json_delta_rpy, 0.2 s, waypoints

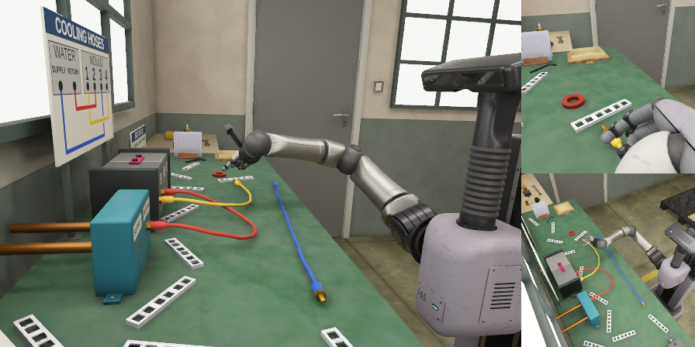R 499 -511 947, 64 -45 -62, -57 -82 1, 23, tips 12 14 104, 13 64 105, 6 37 62, -9 34 55. Base. Camera 565 587 1184, -14 -96 -23, -99 14 4

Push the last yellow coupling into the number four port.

{"arm": {"position": {"x": -33.8, "y": -68.0, "z": -48.0}, "rotation": {"roll": 0.3, "pitch": 1.1, "yaw": -13.5}, "grip": 0.30, "thumb": {"thumb_x": 0.7, "thumb_y": 0.2, "thumb_z": 0.0}, "index": {"index_x": 0.3, "index_y": 0.8, "index_z": -0.6}, "middle": {"middle_x": 0.0, "middle_y": 0.0, "middle_z": 0.1}, "ring": {"ring_x": 0.0, "ring_y": 0.0, "ring_z": 0.1}}}
